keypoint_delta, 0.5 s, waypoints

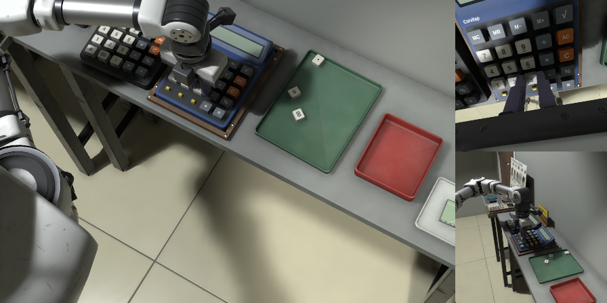R -129 1229 656, 0 100 -1, 86 0 -50, 19. Camera 1278, -6 92 39, 100 6 0

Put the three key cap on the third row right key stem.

R500501500487499507513499492
